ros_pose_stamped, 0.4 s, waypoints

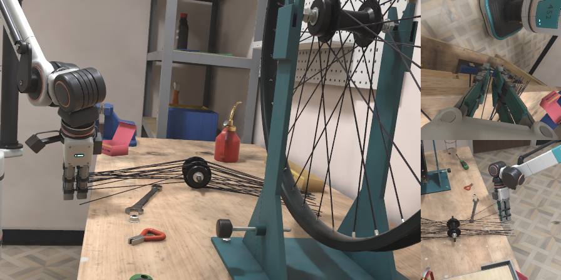R 569 -27 -3, -36 31 -88, -73 49 47, 13. Camera 1303 -672 275, -52 84 -15, 84 54 10
pose: {position: {x: 0.5687, y: -0.0271, z: -0.0032}, orientation: {x: 0.449, y: -0.860, z: -0.228, w: 0.088}}
gripper: {position: 0.0130}

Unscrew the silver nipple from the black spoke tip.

pose: {position: {x: 0.5693, y: -0.0266, z: -0.0036}, orientation: {x: 0.448, y: -0.860, z: -0.228, w: 0.088}}
gripper: {position: 0.0000}
